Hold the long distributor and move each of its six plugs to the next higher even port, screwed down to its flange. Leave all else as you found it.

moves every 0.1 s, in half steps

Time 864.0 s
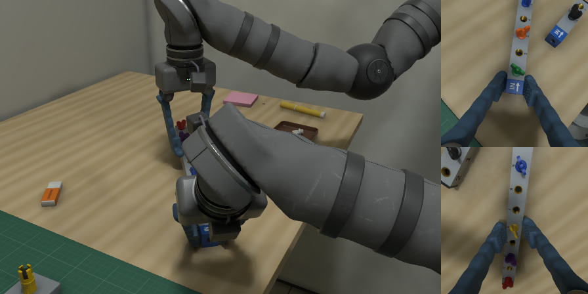C528 R488600428500600500411500455016e568561431 L500605373488581557598500520024e588563315

hold
hold
hold
hold
R500498500500542500500
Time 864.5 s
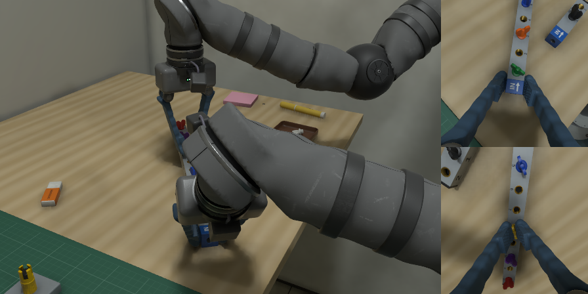C528 R488600428500600500411500455005e568561431 L500605373488581557598500520024e588563315

R500498500500584500500
R500498500500618500500
R500498500500630500500
R500498500500632500500e502496487
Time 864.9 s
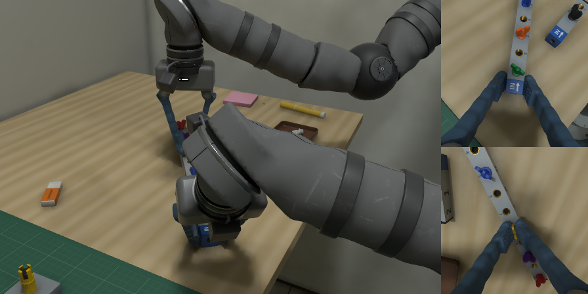C528 R488600428500600500401500515005e568560428 L500605373488581557598500520024e588563315

R500500500500634500500e502496491
R500500500500632500500e502498491
R500500500500630500500e502496491
R500498500500610500500
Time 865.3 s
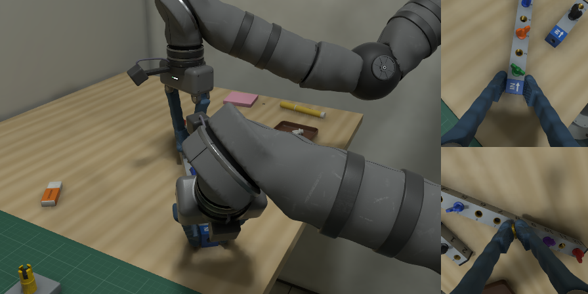C528 R488600428500600500437500577005e568559426 L500605373488581557598500520024e588563315

R500498500500584500500
R500498500500550500500
hold
hold
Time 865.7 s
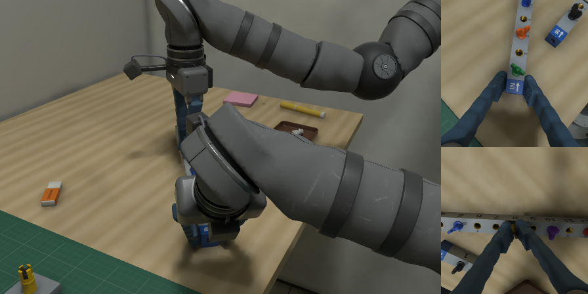C528 R488600428500600500460500592005e568559426 L500605373489581557598500519024e587563315

R500498500500506500500
hold
hold
R500500500500504500523
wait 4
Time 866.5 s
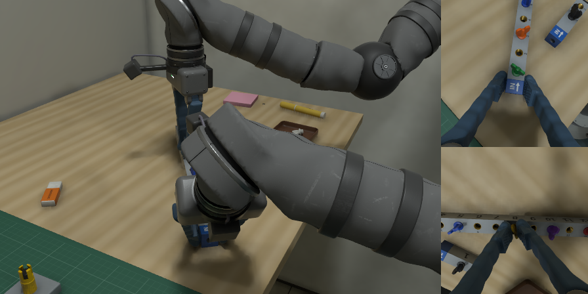C528 R488600428500600500461500592017e568559426 L500605373489581557598500520024e588563315

R500500500
hold
hold
hold
hold
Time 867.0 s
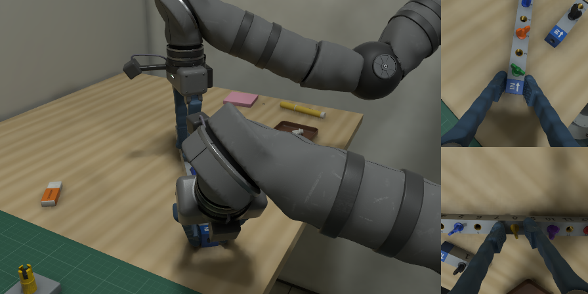C528 R488600428500600500462500592029e568559426 L500605373489581557598500520024e588563315

R500500500500458500500
R500500500500416500500
R500500500500382500500e499506511
R500500500500370500500e500508515
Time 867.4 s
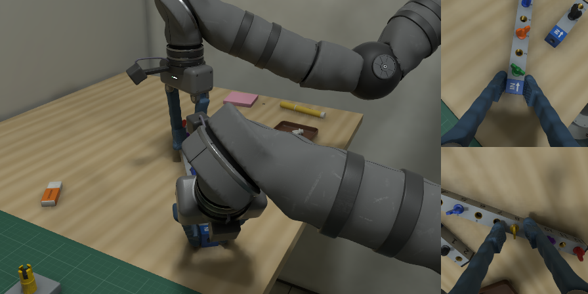C528 R488600428500600500426500568029e568559426 L500605373489581557598500520024e588563315

R500500500500366500500e499508517
R500500500500364500500e498508515
R500500500500364500500e498506515
R500498500500370500500e498506515
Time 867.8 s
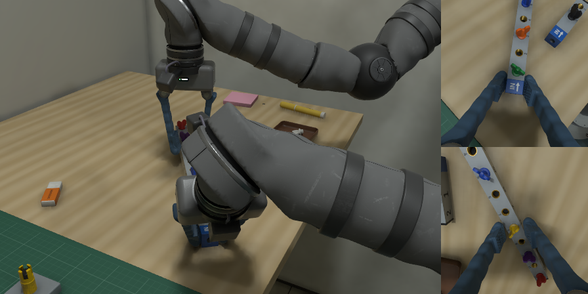C528 R488600428500600500400500499029e568560429 L500605373489581557598500520024e588563315

R500480500500400500500e493500512
R500462494500434500500e491492507
R506452469498458501500
R512456440500464500500
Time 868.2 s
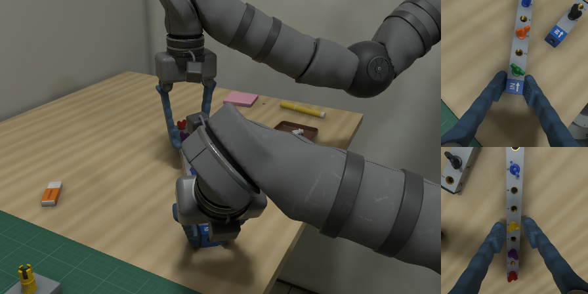C528 R489594425500600500408500460029e567559430 L500605373489581557598500520024e588563315

R521472407500462500500
R523488392500460500500e514492461
R522514400500464500500e513504480
R518536424499468498500e512510492
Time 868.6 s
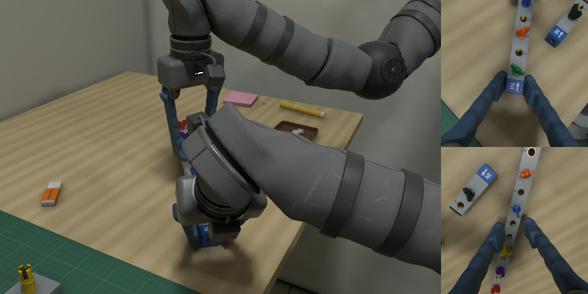C528 R492593409500600501419500441029e569558423 L500605373489581557598500520024e588563315

R511548457499478498500
R507546479498486499500
R502532493498492501500
hold
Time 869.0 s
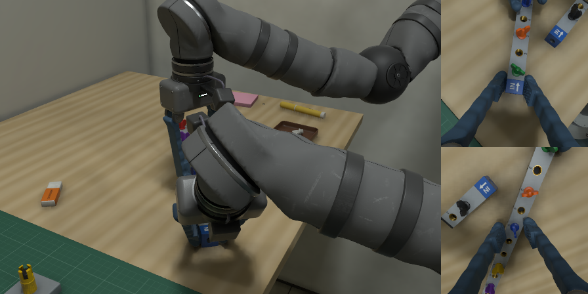C528 R493600405500600500424500435029e571559423 L500605373489581557598500520024e588563315

hold
R500502500500500500471
hold
hold
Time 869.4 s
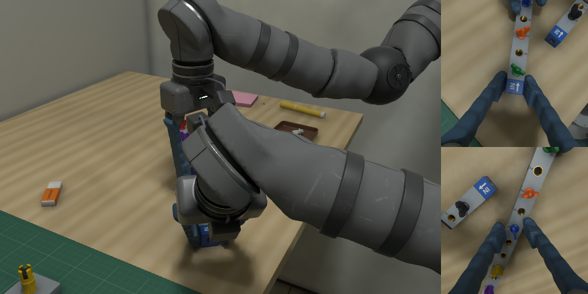C528 R493600405500600500425500434022e571560423 L500605373489581557598500520024e588563315

hold
hold
hold
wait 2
R498498501500458500500e488508532
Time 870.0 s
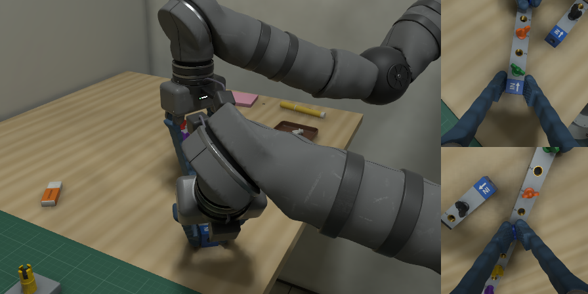C528 R493600405500600500425500434005e571560423 L500605373489581557598500520024e588563315

R498498501500416500500e485510548
R499498502500380500500e480512555
R500498500498366501500e483508551
R500498500498362501500
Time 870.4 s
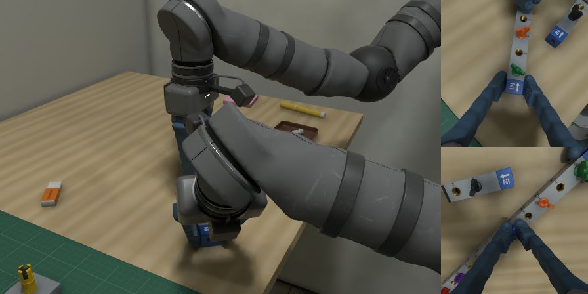C528 R493600406500600500468500405005e568561430 L500605373488581557598500520024e588563315

R500498500500362500500
R500498500500362500500
R500498500500362500500
R500498500500362500500
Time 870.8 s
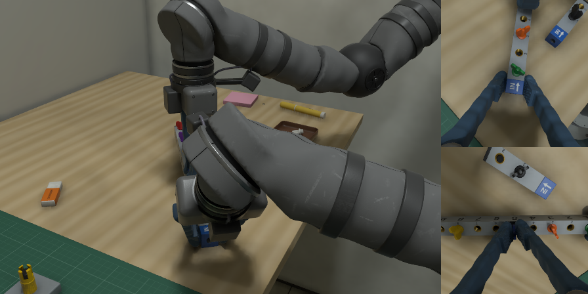C528 R493600406500600500544500410005e566561437 L500605373488581557598500520024e588563315

R500498500500364500500
R500498500499364498500
R500498500499364498500
R500498500499362498500
